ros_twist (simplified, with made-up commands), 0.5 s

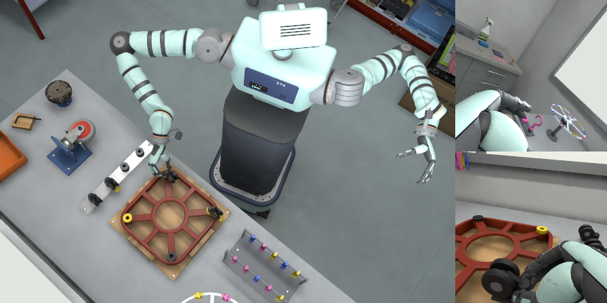R 452 -233 927, 25 57 -78, 91 -41 -2, 11, tips 15 26 104, 19 50 105, 6 50 105. L 216 498 1186, 85 -50 -19, -48 -87 12, 81, tips 13 10 103, 18 -89 104, 3 -89 105. Base. Camera 858 117 2313, -38 -12 -92, -39 92 4

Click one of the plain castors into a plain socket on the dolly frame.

right_twist: {linear: {x: 0.000, y: 0.001, z: 0.008}, angular: {x: 0.00, y: 0.00, z: 0.00}}
right_gripper: {position: 0.000}
right_thumb: {thumb_x: 0.002, thumb_y: 0.006, thumb_z: -0.009}
right_index: {index_x: 0.000, index_y: -0.007, index_z: -0.007}
right_middle: {middle_x: 0.000, middle_y: -0.003, middle_z: -0.003}
left_twist: {linear: {x: -0.001, y: 0.001, z: -0.001}, angular: {x: 0.00, y: 0.00, z: 0.00}}
left_gripper: {position: 0.081}
left_thumb: {thumb_x: 0.000, thumb_y: 0.000, thumb_z: 0.000}
left_index: {index_x: 0.000, index_y: 0.000, index_z: 0.000}
left_middle: {middle_x: 0.000, middle_y: 0.000, middle_z: 0.000}
cmd_vel: {linear: {x: 0.000, y: 0.000}, angular: {z: 0.000}}
